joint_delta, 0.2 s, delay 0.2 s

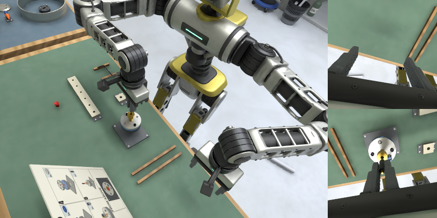R joints 94 13 -84 94 -86 97 -89, 410 7 174, 0 0 -100, -18 -98 0, 10. L joints 103 67 -95 104 -84 95 -148, 422 331 172, 0 0 -100, -10 -100 0, 90. Torso joints 430. Base. Camera 699 308 756, -50 -31 -81, -67 73 14

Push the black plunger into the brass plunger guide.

R488502491505487488500490 B500500500
